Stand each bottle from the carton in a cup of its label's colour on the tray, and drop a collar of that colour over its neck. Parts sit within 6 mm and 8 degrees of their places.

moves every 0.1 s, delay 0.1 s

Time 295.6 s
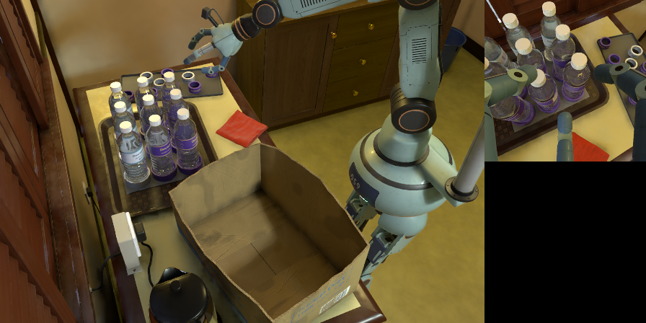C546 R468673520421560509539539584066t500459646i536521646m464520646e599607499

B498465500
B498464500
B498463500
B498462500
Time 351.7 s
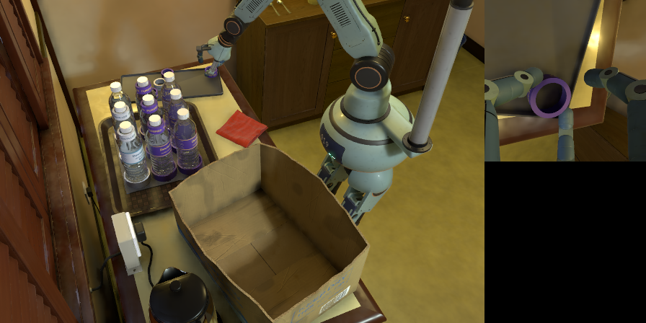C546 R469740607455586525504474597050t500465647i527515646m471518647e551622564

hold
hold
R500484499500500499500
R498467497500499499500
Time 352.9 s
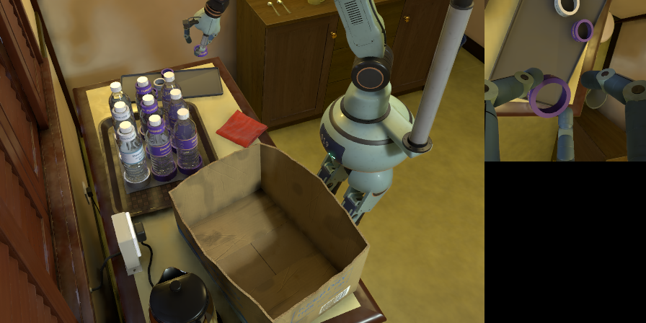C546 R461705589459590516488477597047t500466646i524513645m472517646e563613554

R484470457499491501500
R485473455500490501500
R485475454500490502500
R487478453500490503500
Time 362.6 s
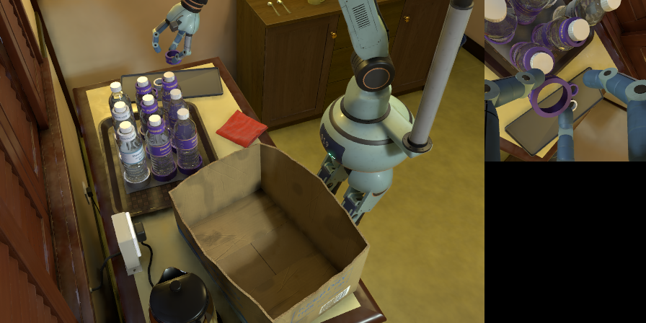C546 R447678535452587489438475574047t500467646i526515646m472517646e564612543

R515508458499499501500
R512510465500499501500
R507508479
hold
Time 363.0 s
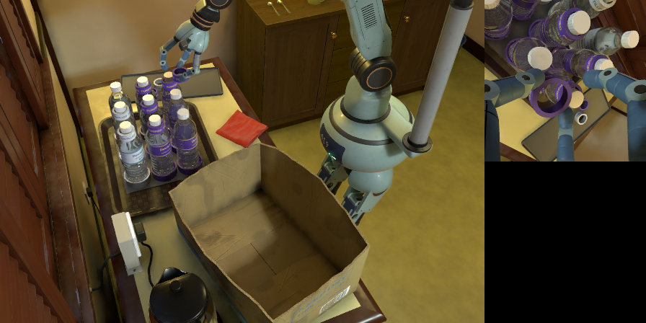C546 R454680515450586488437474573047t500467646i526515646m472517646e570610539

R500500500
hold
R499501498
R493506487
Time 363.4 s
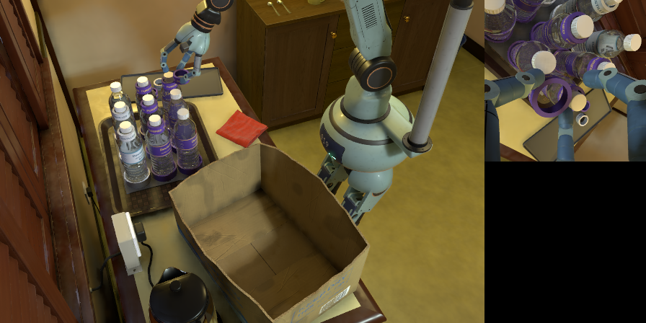C546 R454680514450586488437474573047t500467646i526515646m472517646e570610538

R487512478
R488521482
R493527490
R498527497
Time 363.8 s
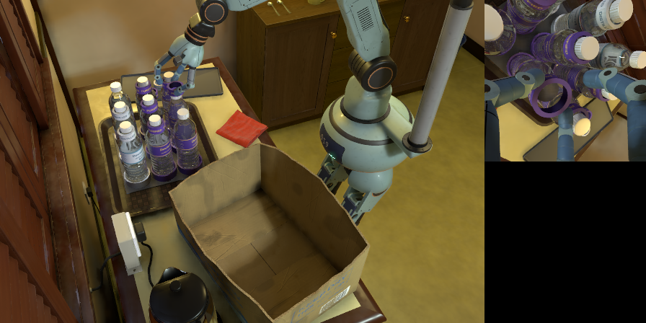C546 R450686508450586488437474573047t500467646i526515646m472517646e565613536

R500523500
R500512500
hold
hold
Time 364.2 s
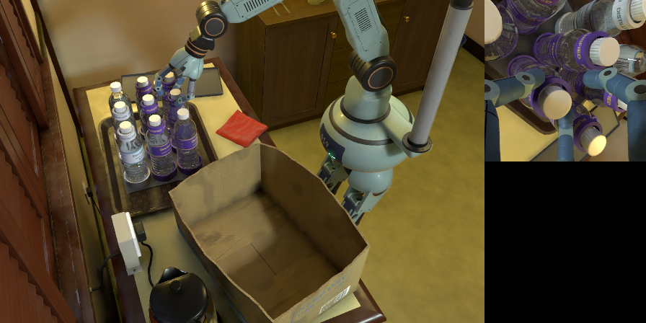C546 R450695507450586487437474573047t500467646i526515646m472517646e562614535

Rt500502500m501497499
Rt500501500m500499500
Rt500499500i501501500m499501500
Rt500497500i503502500m497502500
Rt500494500i505503500m496502500
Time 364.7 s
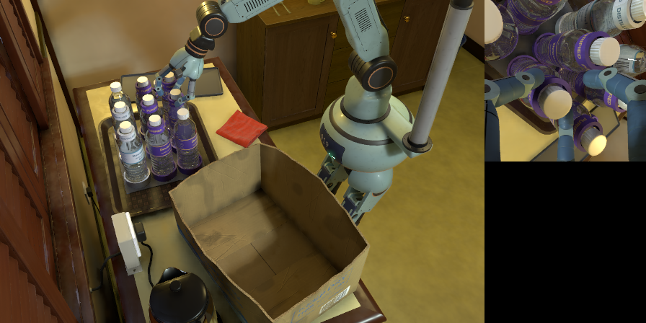C546 R450695507450586487437474573048t500467646i526515646m471518646e562614535

Rt500491500i508505501m493503500
Rt500494500i507504501
Ri506503501
hold
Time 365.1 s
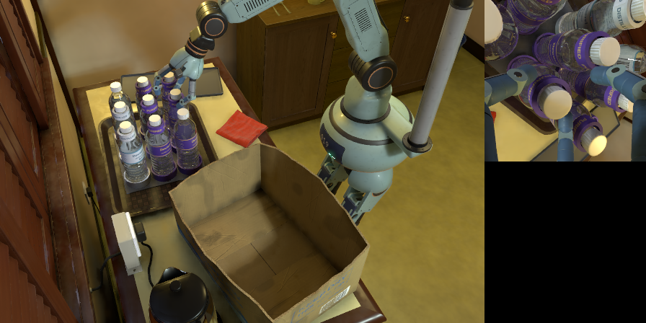C546 R450695507450586487437474573064t500459646i533520646m465521646e562614535

hold
hold
R501483502498499501500
R499467506496498502500
R489464519496498503500
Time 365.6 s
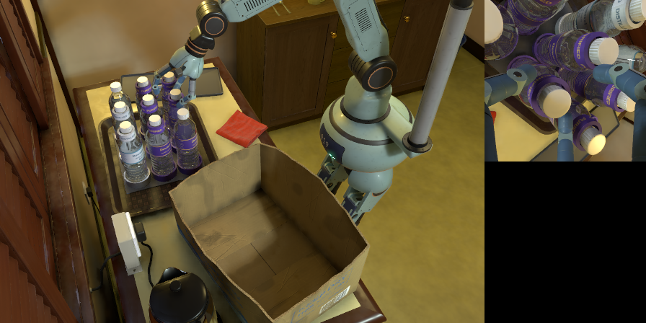C546 R450695507450586487437474573066t500459646i536520647m464521646e563613535

R477472531496499503500
R471485539497500503500
R469495543498500503500
R470502546498500504500
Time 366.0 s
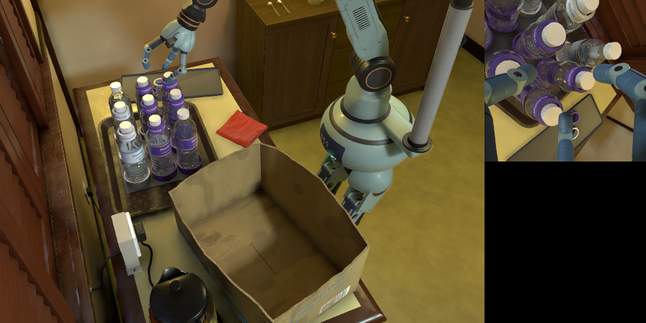C546 R441680519447582481436476573067t500458646i536520647m464521646e561614540

R473508546
R478516546499501503500
R482522545
R485528545500502501500
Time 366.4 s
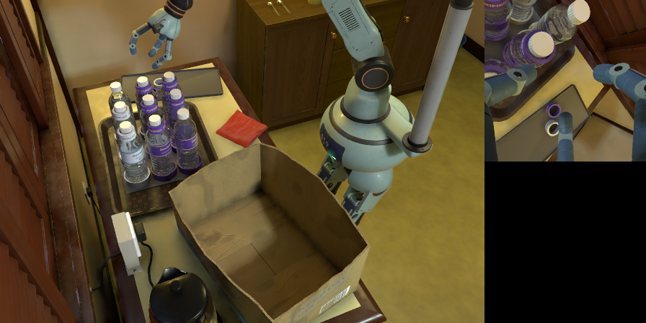C546 R429684539443580479438475574067t500458646i536520647m464521646e551619547

R488531543500502501500
R492533542501503501500
R495535541502503501500
R496537540502503501500
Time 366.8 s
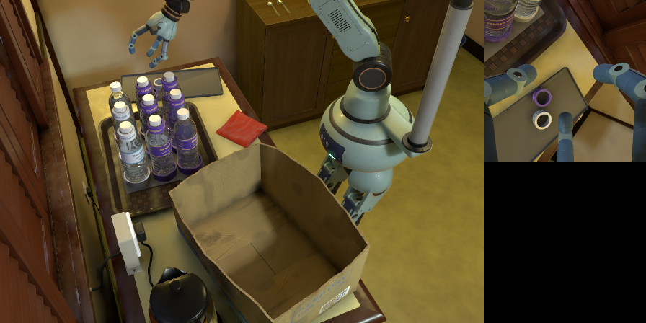C546 R424697558442579481440475576067t500458646i536520647m464521646e544625554

R497537539502504500500
R499539538502505500500
R501540534502505500500
R502539529503505500500
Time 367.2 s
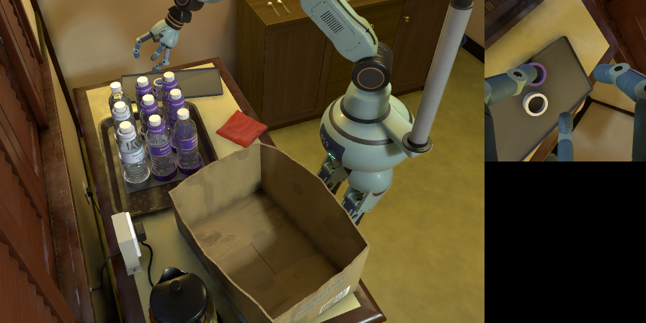C546 R423711574441579485444473578067t500458646i536520647m464521646e538631561

R502534522503505500500
R501520512
hold
R500500500
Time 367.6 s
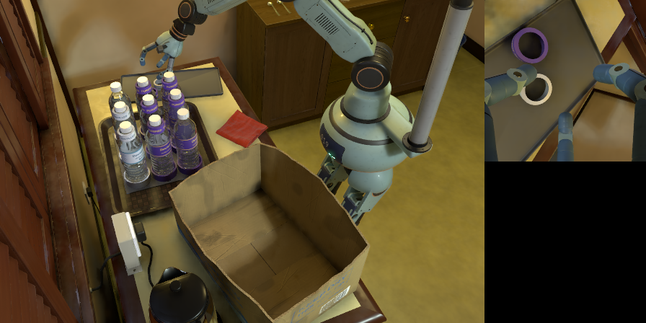C546 R423727586440580492449470581067t500458646i536520647m464521646e534637565

hold
hold
hold
R500509500500498500500
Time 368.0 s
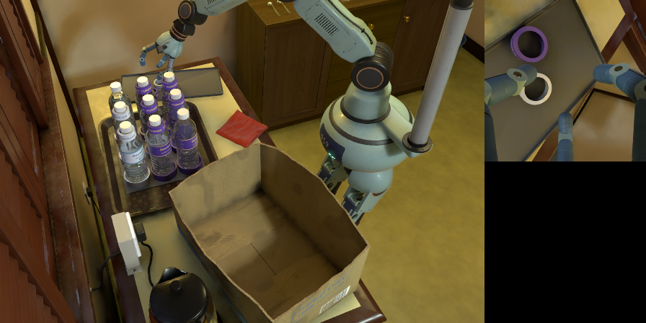C546 R423727586440580492449470581067t500458646i536520647m464521646e534637565

R500519500500496500500
R499522500
R499519500500499500500
R500518500
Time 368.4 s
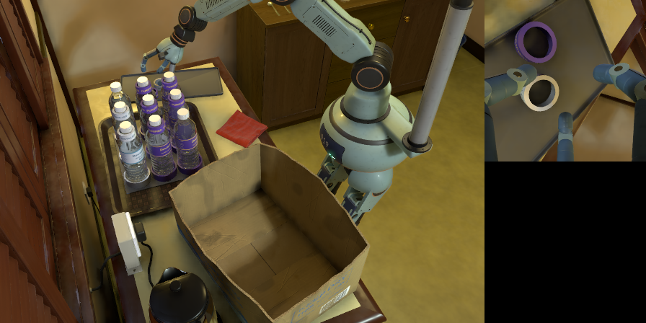C546 R423735586441580490446470579067t500458646i536520647m464521646e532640566

R500514500
R501508500
hold
R500500500
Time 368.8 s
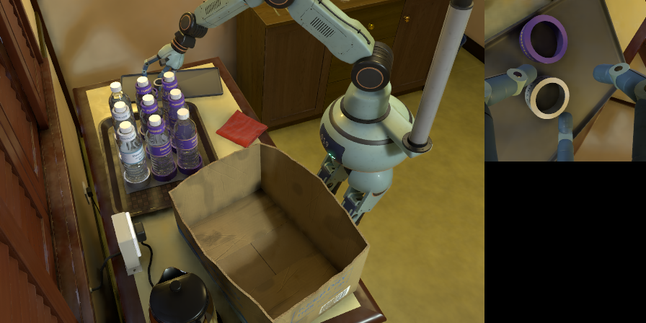C546 R423740586441580490446470579067t500458646i536520647m464521646e530642567

hold
Rt500505500i495497500m505497500
Rt500501500i498499500m501499500
Rt500502500i496498500m503498500
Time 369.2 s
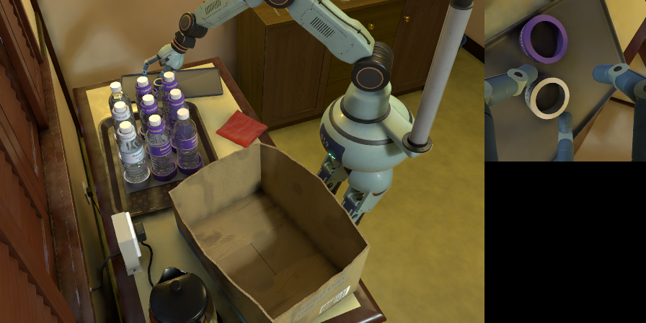C546 R423740586441580490446470579063t500461646i534519647m466520646e530642567

Rt500505500i495498500m504497500
Rt500505500
Rt500505500i495497500m504497500
Rt500505500m504498500
Rt500502499i498498499m503498499
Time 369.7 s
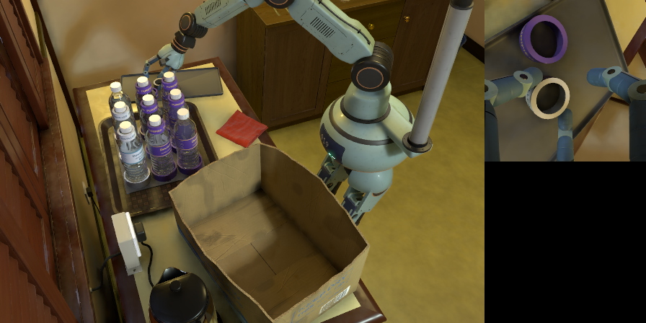C546 R423740586441580490446470579052t500465647i528517647m470518647e530642567

Ri498499499
hold
Rt500503500i498499500m503497500
Rm502497500
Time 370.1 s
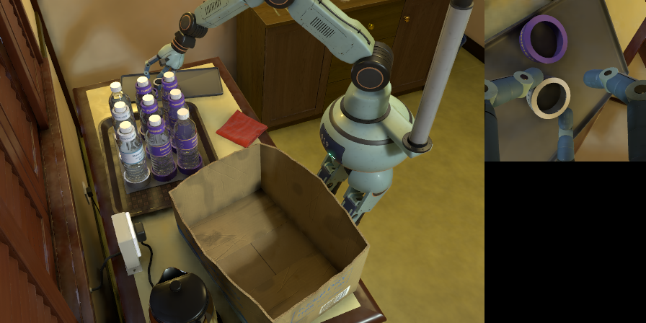C546 R423740586441580490446470579049t500466646i526515646m471518646e530642567

hold
R500498500
R500486500
R499472498500500499500
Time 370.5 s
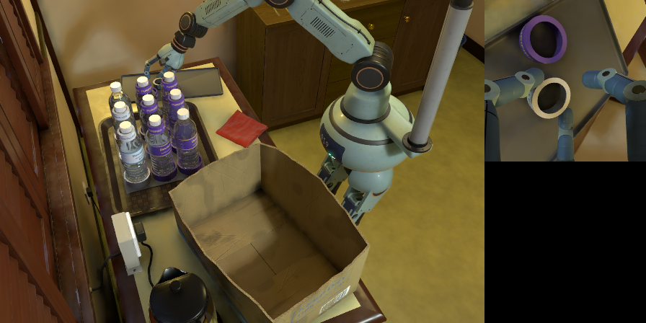C546 R423739586441580490446470579048t500467647i525514646m471517647e530642567

R496462492499499498500
R493458486499498497500
R489459479499498497500t500503500i499499500m503497499
R487460473499498497500
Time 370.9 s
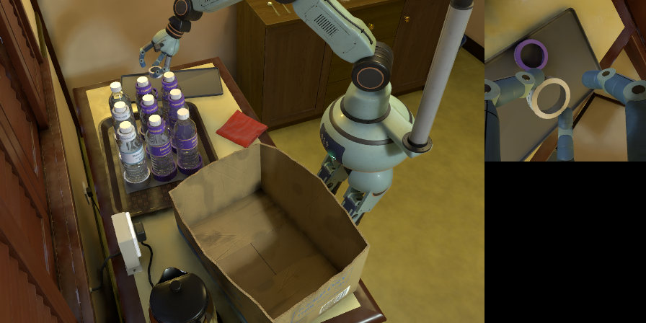C546 R422724582443581488444472578047t500467647i524514646m471517647e533637565

R486462469499499497500
R487464466499499498500
R488466465
R489467464
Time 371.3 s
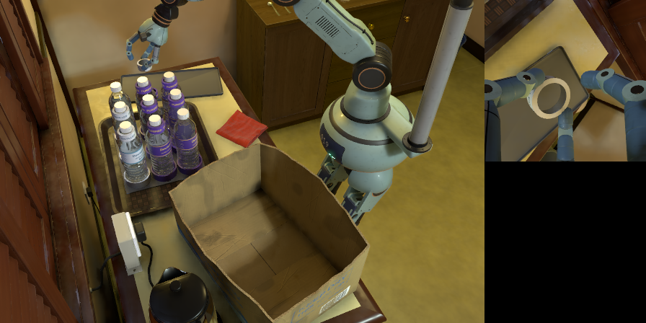C546 R416708569446583486442475577046t500467647i524513646m471517647e533636559

R490469462500500500500
R491470459500501500500
R493472458501501501500
R495473457501501502500
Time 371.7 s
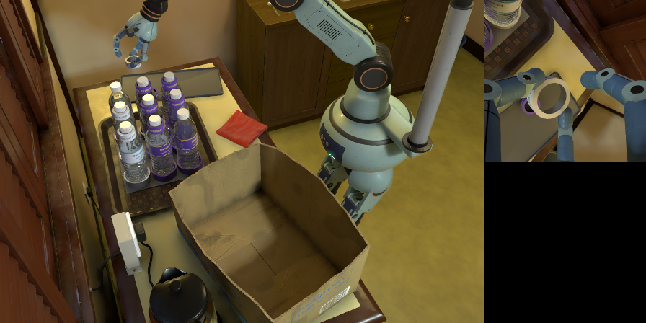C546 R412694552446583486442475578046t500467647i524513646m471517647e532636552

R496475455501502503500
R497479455501502503500
R497485458501502503500
R498491464501501503500
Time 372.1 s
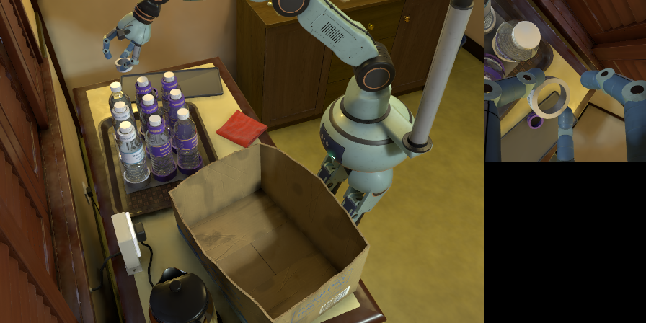C546 R410683533443581489445472579046t500467647i524513646m471517647e533635542

R499496478500501502500
hold
hold
R499500501
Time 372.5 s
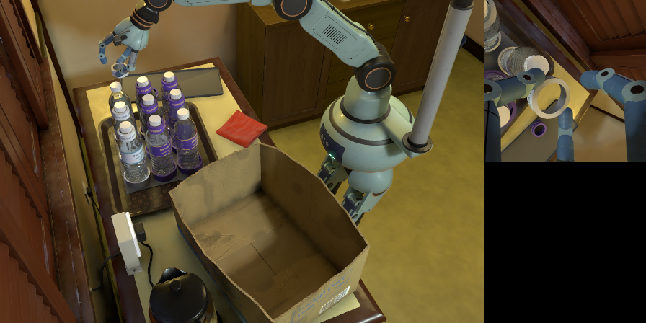C546 R409680523440580491447470580046t500467647i524513646m471517647e533635538

hold
hold
R494506487
R489513477
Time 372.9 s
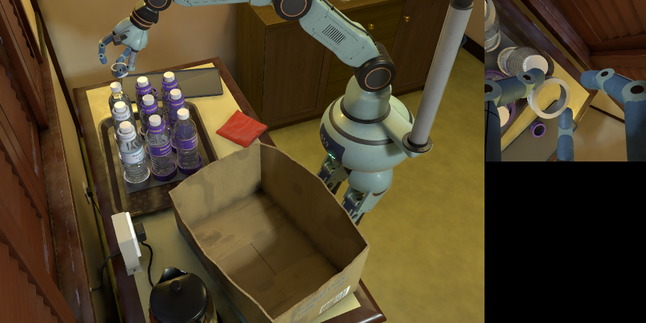C546 R409680523440580491447470580046t500467647i524513646m471517647e533635538

R490523480
R495527490
R499526497
R501523500
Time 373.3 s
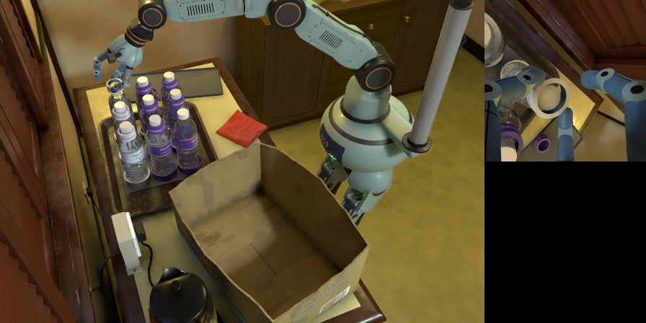C546 R405689515441580491447470579046t500467647i524513646m471517647e529641534

R500513501
hold
R500501500
hold
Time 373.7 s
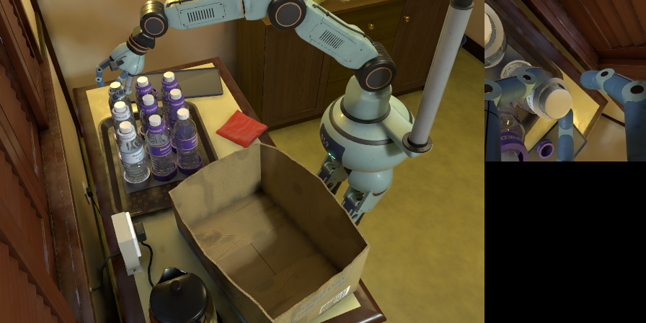C546 R405695515440580490447470579046t500467647i524513646m472517646e529641534

Rt500502499m502497500
Rt500501500m500499500
Rt500499500i501501500m499500500
Rt500497500i503502500m497501500
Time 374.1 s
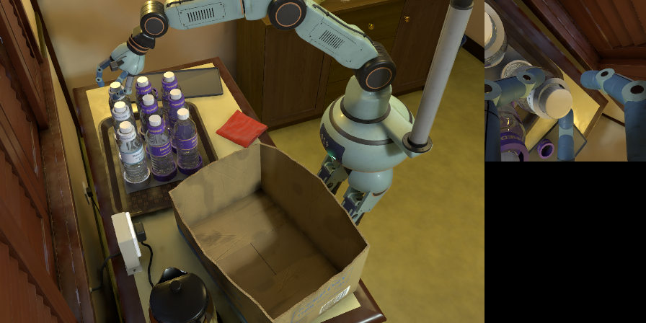C546 R406695515440580490447470579046t500467647i524513646m471518647e529641534

Rt500495500i505503500m495502500
Rt500490500i511506501m491504500
Rt500493500m494503500
Rt500496500m497501500
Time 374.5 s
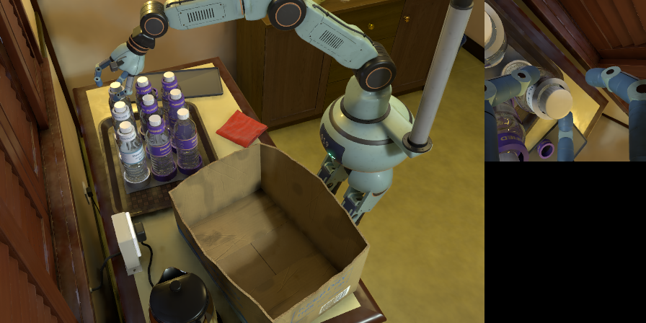C546 R406695515440580490447470579061t500460647i530517646m465521647e529641534

Ri504502500
hold
hold
hold
R508491505503495500500
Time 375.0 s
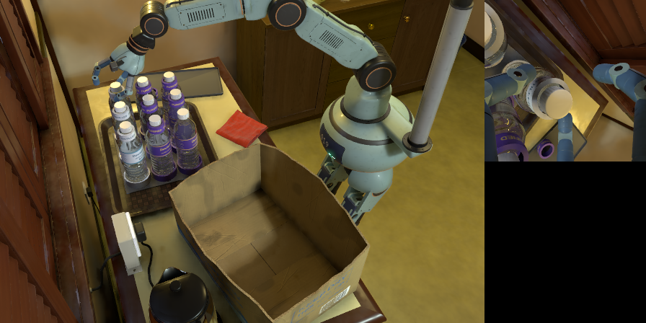C546 R406695515440580490447470579067t500458647i536520647m464521647e529641534

R514482512506491501500
R509479526508491503500
R499485537509493503500
R487498543507498504500
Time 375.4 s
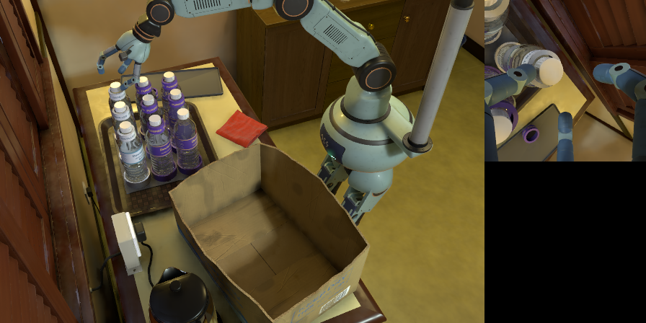C546 R409688523439579491440461570067t500458647i536520647m464521647e534635537

R479511545505502504500
R482522543502505503500
R489529542500507502500
R500532540499509500500
